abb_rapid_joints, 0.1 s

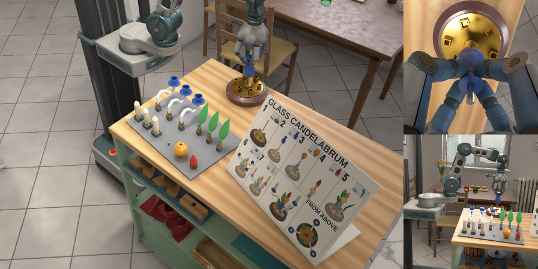R joints -10 -7 11 97 1 72 -38, 577 132 172, 0 0 -100, 58 81 -1, 18, tips 0 -19 156, 19 0 157, 0 18 157, -18 0 156. Torso joints 587. Base. Camera 1267 -898 1042, -47 51 -72, 74 67 0
MoveAbsJ [-10.0,-6.6,11.1,97.3,0.6,71.8,-38.5], vmax, fine, tool0;
g_MoveTo 18.0;
Set_thumb [0.0,-18.7,156.2];
Set_index [18.6,0.0,156.5];
Set_middle [0.0,18.3,156.7];
Set_ring [-18.4,0.0,156.4];
Set_torso [587.4];
Set_base [0.0,0.0,0.0];

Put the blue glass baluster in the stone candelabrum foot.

MoveAbsJ [-9.8,-6.8,12.4,101.1,0.6,66.6,-38.3], vmax, fine, tool0;
g_MoveTo 3.1;
Set_thumb [0.0,1.5,145.1];
Set_index [-14.4,0.0,134.5];
Set_middle [0.0,-15.4,133.8];
Set_ring [13.5,-1.0,134.5];
